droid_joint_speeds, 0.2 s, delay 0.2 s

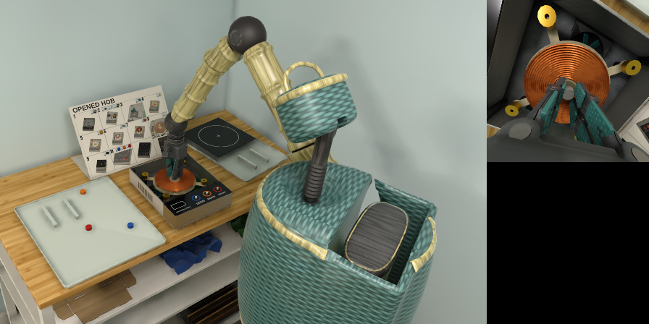R joints 137 11 -4 108 -11 -28 -80, 706 -331 84, 1 0 -100, 99 -17 1, 18. Torso joints 683. Base. Camera -215 926 1233, 37 -74 -57, -86 -50 10

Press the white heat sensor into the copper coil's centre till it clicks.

[0.00, 0.00, 0.00, -0.01, 0.00, -0.01, 0.00, 1.00, 0.001, 0.000, 0.000, 0.00]
